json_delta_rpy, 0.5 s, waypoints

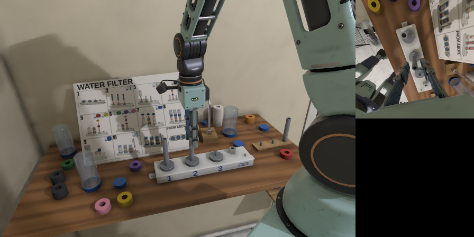R 415 -78 988, 2 -1 -100, 85 -53 2, 36. Base. Camera 0 335 1367, 67 -58 -47, -68 -74 -5

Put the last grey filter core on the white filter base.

{"arm": {"position": {"x": -4.2, "y": -10.8, "z": 39.6}}, "base": {"forward": -0.1, "left": -0.1, "turn_left": 0.0}}
